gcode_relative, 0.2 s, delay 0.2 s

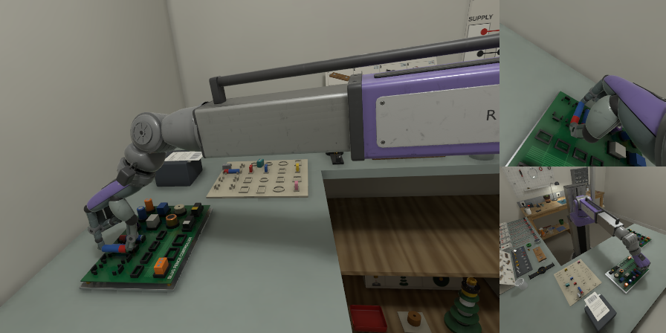R 822 98 54, -4 16 -99, 98 22 0, 22, tips 15 16 122, 15 75 123, 7 33 70, -8 28 64, -17 31 56. Base. Camera 380 432 376, 37 -85 -38, -93 -36 -10

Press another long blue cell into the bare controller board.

G91 G1 X0.0 Y0.0 Z0.0 A0.0 B0.0 C0.2 S7.3
